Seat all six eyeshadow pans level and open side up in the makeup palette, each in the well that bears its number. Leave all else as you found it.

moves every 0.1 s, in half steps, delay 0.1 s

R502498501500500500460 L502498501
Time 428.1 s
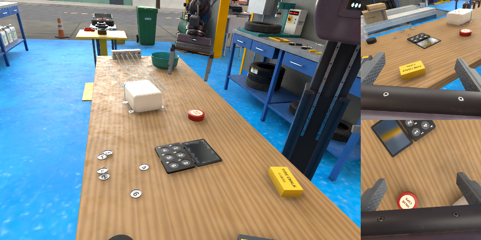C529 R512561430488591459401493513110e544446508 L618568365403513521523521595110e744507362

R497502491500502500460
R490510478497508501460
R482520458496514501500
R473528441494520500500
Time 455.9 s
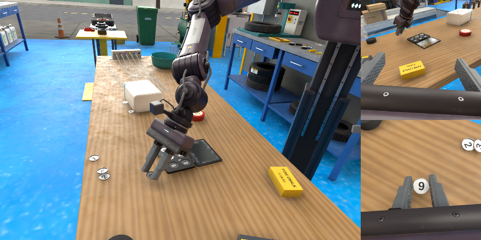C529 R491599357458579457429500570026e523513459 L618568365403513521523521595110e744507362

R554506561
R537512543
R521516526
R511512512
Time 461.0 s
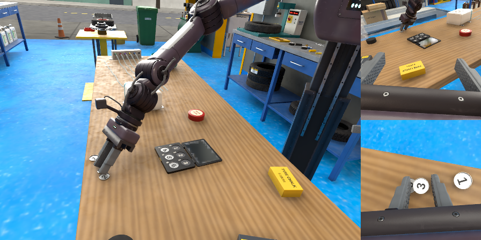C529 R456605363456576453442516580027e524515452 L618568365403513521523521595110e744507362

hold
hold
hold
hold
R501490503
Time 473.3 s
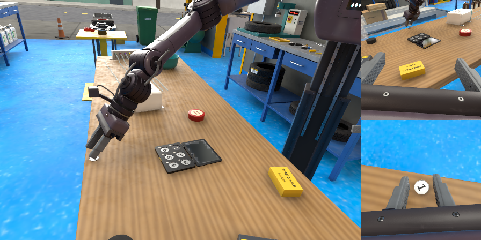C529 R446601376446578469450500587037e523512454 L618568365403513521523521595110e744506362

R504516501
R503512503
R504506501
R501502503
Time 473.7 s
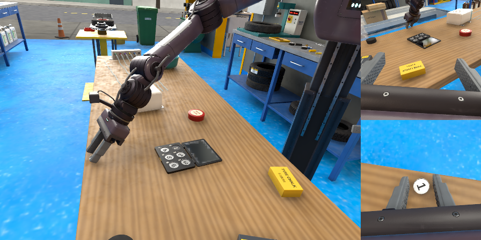C529 R446605376446578469450500587037e524514452 L618568365403513521523521595110e744506362

R501500503
hold
hold
R502496501500500500487
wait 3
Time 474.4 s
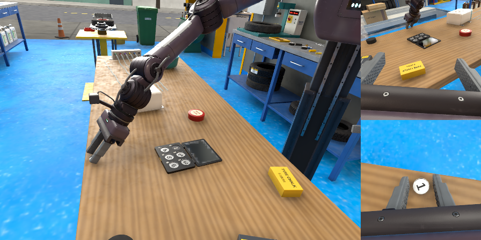C529 R446605376446578469450500587037e524514452 L618568365403513521523521595110e744506362

hold
hold
hold
hold
R511480504
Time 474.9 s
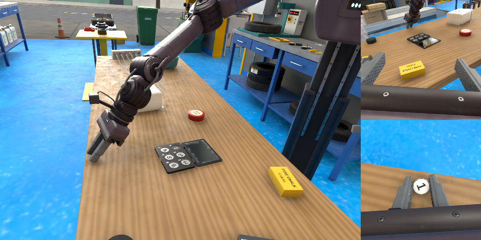C529 R446605376446578469450500587026e524514452 L618568365403513521523521595110e744506362

R525464508500498500500
R551468517500496500500
R581480524500494500500
R598490527500494500500
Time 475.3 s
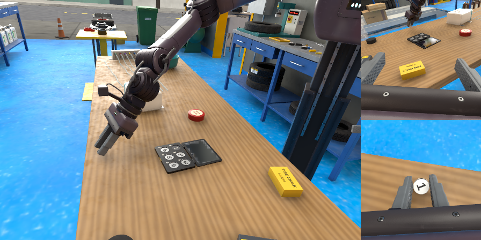C529 R454600378447578468448500586026e522511460 L618568365403513521523521595110e744506362

R602496529500494500500
R604500529500494500500
R604500529500494500500
R605500527500492500500
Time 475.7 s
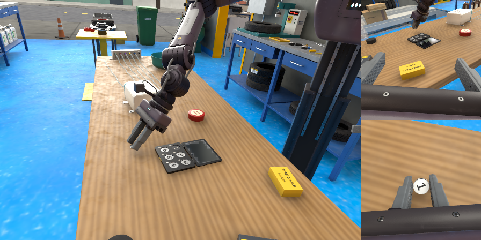C529 R476599385448578466445500583026e521505474 L618568365403513521523521595110e744507362

R603500527500492500500
R595502526500494500500
R583504523500496500500
R560512517501496498500
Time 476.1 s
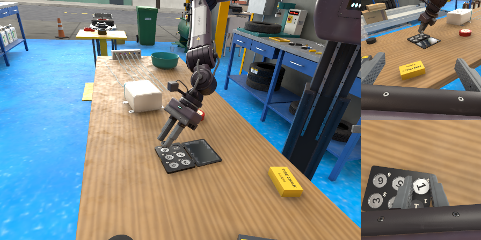C529 R498600390450578463441500580026e522501481 L618568365403513521523521595110e744507362

R536516512
R515512505500498500500
R506504502
hold
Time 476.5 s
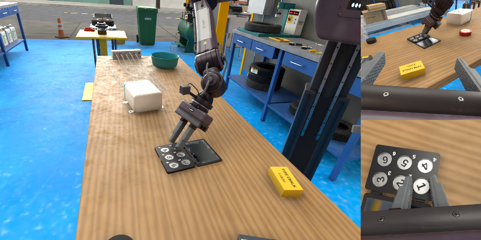C529 R504602392451579463439500579026e522502482 L618568365403513521523521595110e744507362

hold
R502500501
R502504501
hold
R501502503500500500504
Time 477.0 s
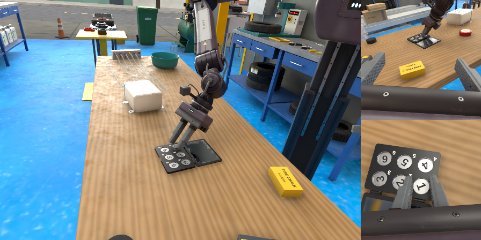C529 R504603392451579463439500579026e523502482 L618568365403513521523521595110e744507362

hold
hold
hold
hold
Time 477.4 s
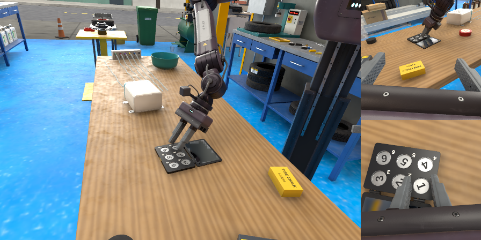C529 R504603392451579463439500579030e523502482 L618568365403513521523521595110e744507362

hold
R500492500
R500480500500500500531
R502456501501498498500
R506434502503496497500
R512418502504494495500
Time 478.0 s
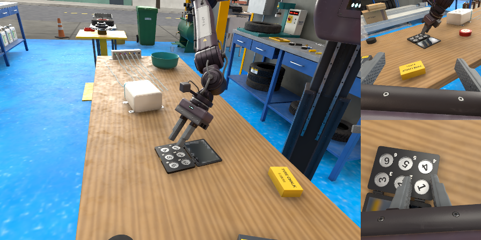C529 R504599392452579462439500579030e522499483 L618568365403513521523521595110e744507362

R520410502504494495500
R542426505506494496500
R561452507506494496500
R557478506504494495500
